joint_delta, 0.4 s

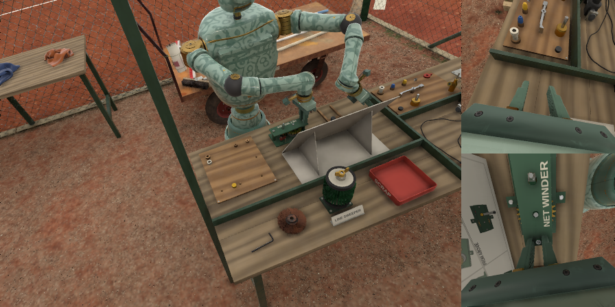R joints 92 -10 -96 66 -124 100 131, 466 114 67, 1 1 -100, -100 -9 -1, 16. L joints 105 45 -120 91 -151 113 98, 526 417 75, 4 63 -77, 100 -7 -1, 37. Torso joints 321. Base. Camera 1354 -483 1025, -66 16 -73, 39 91 -15

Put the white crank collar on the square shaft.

R524498463503553462110500 L499500500499500499500500 B500500500
